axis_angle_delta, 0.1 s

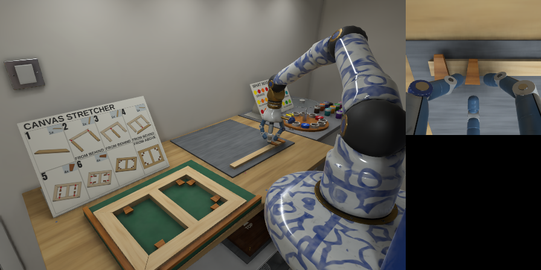R 505 -348 843, 3 0 -100, 52 86 1, 35, tips 0 -25 147, 22 13 146, -22 13 147. Base. Camera -52 533 1325, 69 -59 -42, -66 -75 -2

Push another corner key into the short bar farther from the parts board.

position: 0.7 -0.1 0.1; gripper: 3.5; thumb: 0.0 0.0 -0.1; index: 0.0 0.0 0.0; middle: 0.0 0.0 0.0
base: 0.0 0.0 0.0
